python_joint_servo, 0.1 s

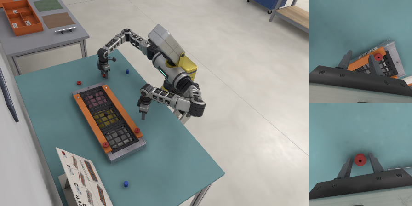R joints 86 83 -89 111 88 -87 -158, 370 -395 17, 0 0 -100, -11 99 0, 50. L joints 130 48 -116 120 -65 82 19, 361 182 139, 0 0 -100, 71 71 0, 50. Torso joints 352. Base. Camera 913 960 1267, -43 -54 -73, -84 54 9
right.servo_j([1.492, 1.443, -1.555, 1.941, 1.538, -1.516, -2.754])
right.gripper.move(0.050)
left.servo_j([2.276, 0.838, -2.028, 2.086, -1.126, 1.438, 0.325])
left.gripper.move(0.050)
torso.move(0.352)
base.move(0.000, 0.000, 0.000)

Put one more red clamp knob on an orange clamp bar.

right.gripper.move(0.020)
left.servo_j([2.276, 0.838, -2.028, 2.087, -1.126, 1.438, 0.323])
